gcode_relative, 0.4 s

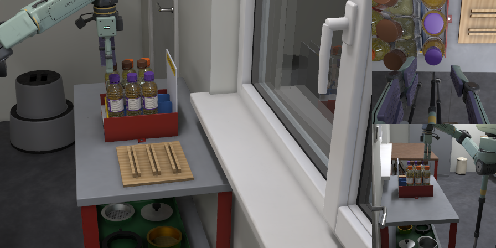R 537 -264 239, 1 1 -100, -25 -97 -1, 50. Base. Camera 61 -1822 816, 38 82 -43, 91 -42 0

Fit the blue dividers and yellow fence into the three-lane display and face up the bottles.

G91 G1 X7.9 Y-0.1 Z-6.4 A0.0 B0.6 C0.1 S49.8
